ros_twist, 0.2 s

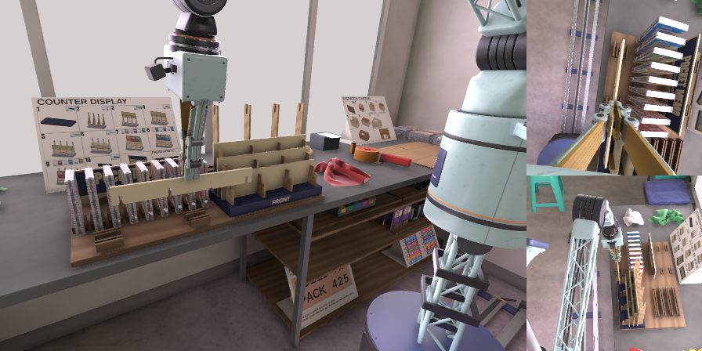R 657 572 156, 15 -6 -99, 86 -48 17, 4. Base. Camera 258 1009 354, 42 -84 -34, -89 -46 4

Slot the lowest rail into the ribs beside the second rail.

twist: {linear: {x: -0.108, y: -0.201, z: -0.002}, angular: {x: 0.00, y: 0.00, z: 0.00}}
gripper: {position: 0.000}
cmd_vel: {linear: {x: 0.000, y: 0.000}, angular: {z: 0.00}}
